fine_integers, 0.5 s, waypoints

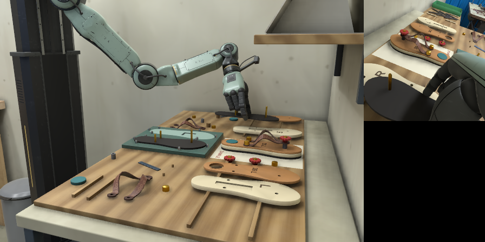R 648 346 74, 32 12 -94, 35 -94 0, 35, tips 20 19 149, 19 92 149, 8 54 78, -13 51 69. Base. Camera 1212 -689 343, -63 74 -25, 76 65 0
64788,34587,7385,-29833,-5383,-5226,3496,1960,1880,14854,1941,9206,14945,833,5365,7751,-1345,5052,6938,0,0,0

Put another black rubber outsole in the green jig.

55802,18320,7721,-29857,-5368,-5214,2025,2008,2491,14792,2011,8602,14878,834,5318,7774,-1342,5014,6984,-3,0,-3
